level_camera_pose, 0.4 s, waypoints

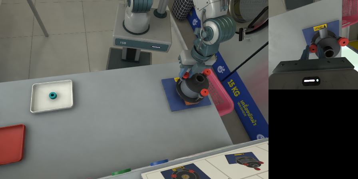R 265 508 344, 0 100 -1, 100 0 5, 26. Camera 1463, 10 88 46, 99 -11 0
R566627336500600499600500505026

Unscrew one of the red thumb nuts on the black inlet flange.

R566627336500600499592501539001
